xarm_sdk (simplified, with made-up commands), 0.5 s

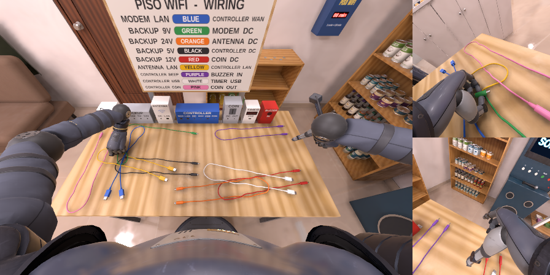R 449 -422 164, 34 3 -94, 10 -100 0, 72, tips 15 -12 123, 15 106 124, 6 43 74, -10 40 66, -21 39 60. L 487 455 -4, 4 17 -98, 97 -22 0, 0, tips 18 -35 105, 19 -58 104, 6 -43 65, -10 -41 57, -22 -41 52. Base. Head 0 54. Camera 120 -1 623, 58 0 -81, 0 -100 0
right.set_servo_cartesian([449.4, -421.7, 163.9, 180.0, -20.0, 5.6])
right.set_gripper_position(635)
right.move_thumb(15.1, -12.3, 123.0)
right.move_index(15.4, 105.6, 123.8)
right.move_middle(6.0, 43.4, 74.2)
right.move_ring(-9.8, 40.1, 66.3)
right.move_little(-21.5, 39.3, 59.7)
left.set_servo_cartesian([487.2, 454.9, -4.2, -179.8, -10.1, 77.0])
left.set_gripper_position(2)
left.move_thumb(17.7, -35.3, 105.3)
left.move_index(18.9, -57.6, 104.2)
left.move_middle(6.5, -43.3, 64.5)
left.move_ring(-9.9, -40.8, 57.4)
left.move_little(-21.7, -40.8, 52.0)
base.move(0.0, 0.0, 0.0)
head.move(0.1, 54.3)

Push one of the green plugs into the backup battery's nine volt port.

right.set_servo_cartesian([451.1, -421.2, 163.1, 180.0, -19.9, 5.6])
right.set_gripper_position(634)
right.move_thumb(14.9, -12.0, 123.1)
right.move_index(15.6, 105.6, 124.2)
right.move_middle(6.0, 43.4, 74.1)
right.move_ring(-9.8, 40.2, 66.1)
right.move_little(-21.3, 39.3, 59.7)
left.set_servo_cartesian([492.1, 452.1, 13.9, -180.5, -10.0, 75.5])
left.set_gripper_position(0)
left.move_thumb(18.7, -45.5, 100.4)
left.move_index(20.1, -48.6, 102.2)
left.move_middle(6.5, -45.1, 62.5)
left.move_ring(-9.9, -42.1, 55.9)
left.move_little(-21.7, -41.8, 51.0)
base.move(0.1, 0.0, -0.1)
